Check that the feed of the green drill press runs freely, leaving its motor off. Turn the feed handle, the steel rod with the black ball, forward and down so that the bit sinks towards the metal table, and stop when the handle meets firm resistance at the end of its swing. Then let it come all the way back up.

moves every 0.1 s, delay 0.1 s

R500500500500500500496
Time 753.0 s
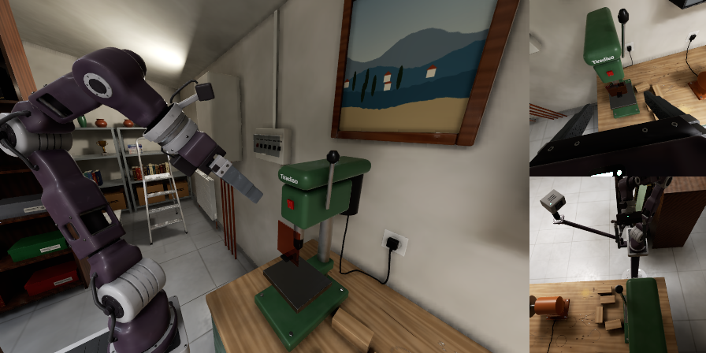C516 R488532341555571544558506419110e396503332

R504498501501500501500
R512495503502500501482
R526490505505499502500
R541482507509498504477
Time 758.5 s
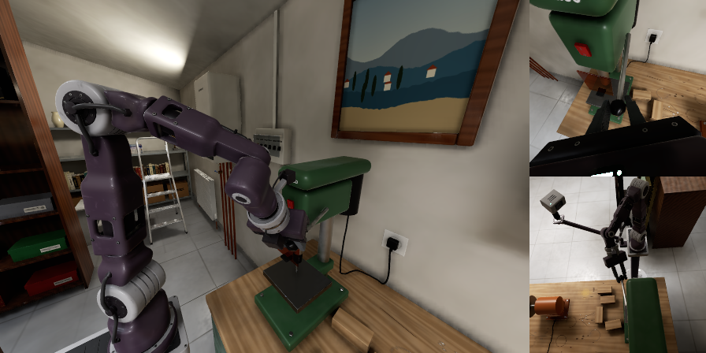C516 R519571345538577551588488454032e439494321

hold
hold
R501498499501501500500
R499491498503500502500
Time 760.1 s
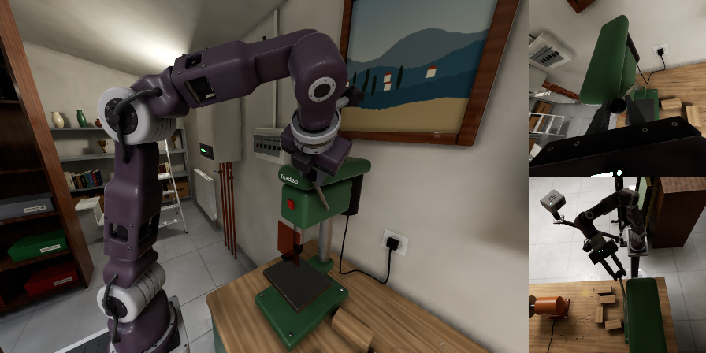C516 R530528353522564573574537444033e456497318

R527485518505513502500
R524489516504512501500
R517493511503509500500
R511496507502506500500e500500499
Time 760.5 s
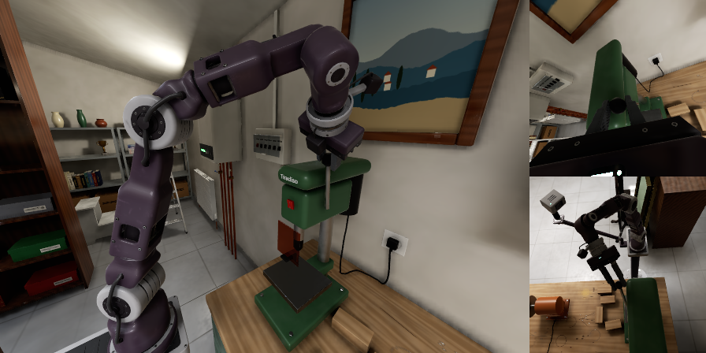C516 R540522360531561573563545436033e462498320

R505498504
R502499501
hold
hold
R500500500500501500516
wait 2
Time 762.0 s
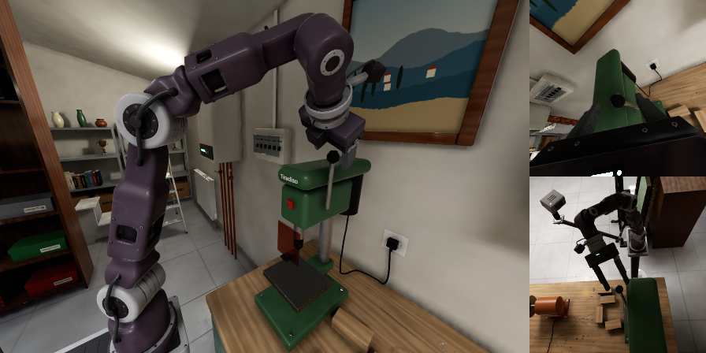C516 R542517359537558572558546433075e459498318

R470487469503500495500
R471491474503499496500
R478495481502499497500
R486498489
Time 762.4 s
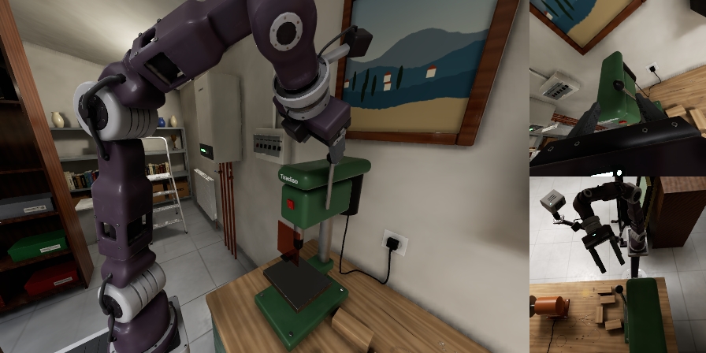C516 R531511347541552575561545435075e448495317

R494500496501500500500
hold
hold
hold
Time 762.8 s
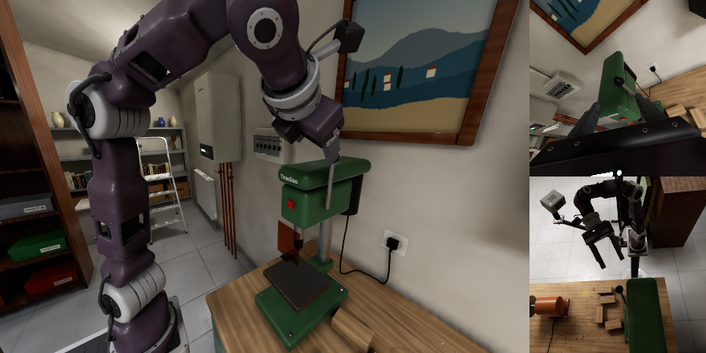C516 R527511344542550576562545436075e445494317

hold
hold
hold
hold
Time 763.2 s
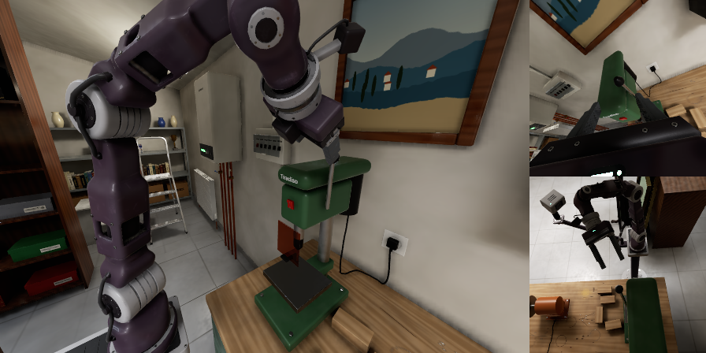C516 R527511344542550576562545436075e445494317

hold
hold
hold
hold
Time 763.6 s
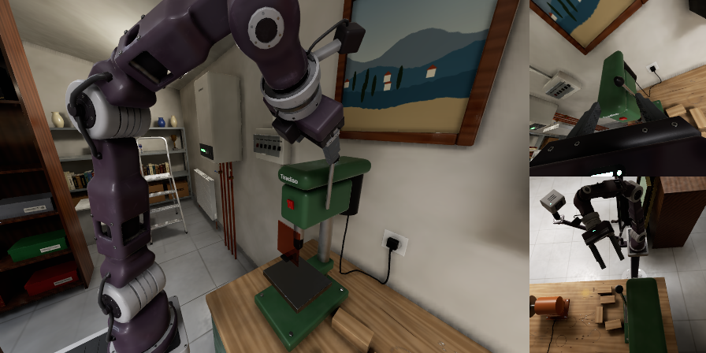C516 R527511344542550576562545436075e445494317

done
